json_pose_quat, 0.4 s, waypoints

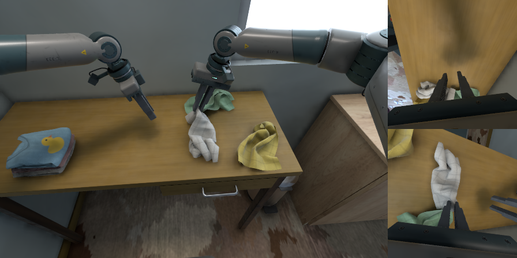R 655 -63 936, 0 31 -95, 0 95 31, 12. L 644 110 934, -1 -31 -95, 95 30 -10, 32. Base. Head -5 49. Camera 135 -5 1418, 65 -5 -76, -8 -100 0
{"right": {"position": [0.655, -0.063, 0.936], "rotation": [0.000, 0.001, 0.987, 0.159], "gripper": 0.012}, "left": {"position": [0.644, 0.110, 0.934], "rotation": [0.089, 0.579, 0.800, -0.130], "gripper": 0.032}, "base": [0.000, 0.000, 0.000], "head": [-0.081, 0.851]}

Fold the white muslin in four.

{"right": {"position": [0.658, -0.058, 0.895], "rotation": [0.002, 0.001, 0.985, 0.170], "gripper": 0.007}, "left": {"position": [0.648, 0.076, 0.925], "rotation": [0.110, 0.610, 0.772, -0.142]}, "head": [-0.082, 0.851]}
